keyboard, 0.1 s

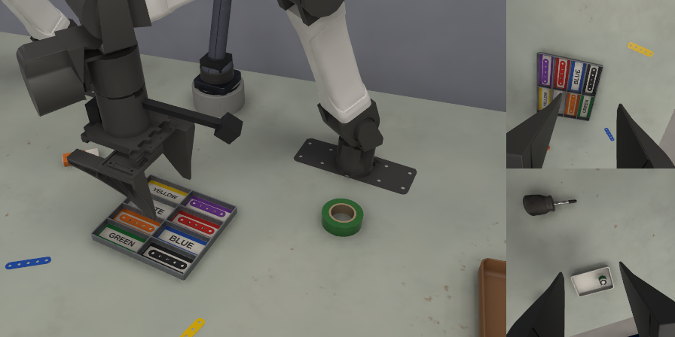R -527 500 697, 6 100 1, 87 -5 -48, 75. L -117 485 514, 1 100 0, -47 1 -88, 75. Camera 627, -1 66 75, 100 2 0

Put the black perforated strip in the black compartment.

-
